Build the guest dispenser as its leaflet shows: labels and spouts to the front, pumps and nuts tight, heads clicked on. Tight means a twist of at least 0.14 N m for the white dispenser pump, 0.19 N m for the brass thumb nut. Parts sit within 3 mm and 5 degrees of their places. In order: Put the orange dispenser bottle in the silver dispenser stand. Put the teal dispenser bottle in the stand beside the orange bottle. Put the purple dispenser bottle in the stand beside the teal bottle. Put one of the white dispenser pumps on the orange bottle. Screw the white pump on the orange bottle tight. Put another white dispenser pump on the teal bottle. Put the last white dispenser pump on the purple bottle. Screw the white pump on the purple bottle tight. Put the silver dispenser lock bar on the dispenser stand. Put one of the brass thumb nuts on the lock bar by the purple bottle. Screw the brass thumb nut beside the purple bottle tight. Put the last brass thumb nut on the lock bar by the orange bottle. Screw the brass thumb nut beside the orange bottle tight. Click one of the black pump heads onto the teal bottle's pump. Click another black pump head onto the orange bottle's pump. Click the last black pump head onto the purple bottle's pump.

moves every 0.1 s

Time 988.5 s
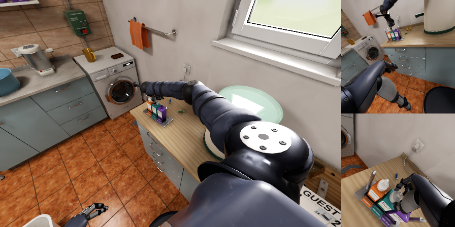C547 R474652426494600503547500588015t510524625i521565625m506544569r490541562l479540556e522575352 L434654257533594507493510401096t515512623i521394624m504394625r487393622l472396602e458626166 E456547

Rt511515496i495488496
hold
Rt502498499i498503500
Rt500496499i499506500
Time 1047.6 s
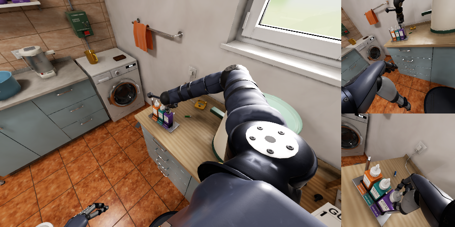C547 R496651405493600503531500595015t510524625i519565625m507544569r490541563l479540556e556561355 L434654257533594507493510401096t515512623i521394624m504394625r487393622l472396602e458626166 E456547

Rt504501499i497501500
Rt502498499i498504500
Rt501497499i499505500
R500500500t497498500i502503500
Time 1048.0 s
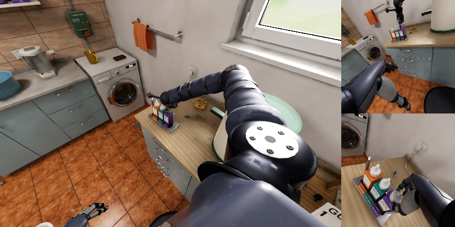C547 R496651405493600503531500595020t515522624i515569625m507544569r490541563l479540556e556561355 L434654257533594507493510401096t515512623i521394624m504394625r487393622l472396602e458626166 E456547

Rt491500500i509501500
Rt485504500i515496500
Rt484508500i515492500
Rt490509500i509491500
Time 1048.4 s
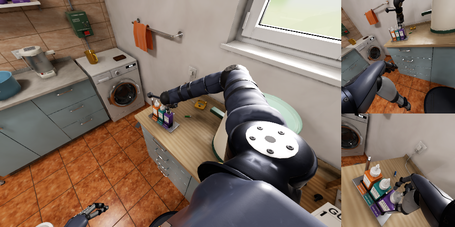C547 R496651405493600502531500595017t500524624i530567625m507544569r490541563l479540556e556561355 L434654257533594507493510401096t515512623i521394624m504394625r487393622l472396602e457626166 E456547

Rt500511500i500490499
Rt509513499i494487497
Rt511514499i492487496
Rt512508500i493490497
